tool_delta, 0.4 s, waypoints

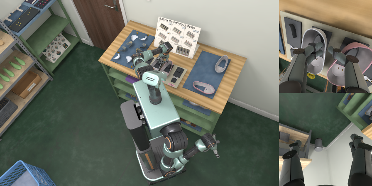R 317 1560 430, 35 93 12, -7 -10 99, 126, tips 0 -75 146, 12 74 147, -12 74 147. L -17 1663 1271, -24 96 10, 91 26 -31, 13, tips 0 15 145, 12 -15 147, -12 -15 146. Base. Camera 1726, -12 86 49, 99 14 0

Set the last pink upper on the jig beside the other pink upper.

R500500500 L499500480500500500501t500500500i500500500m500500500 B500500500
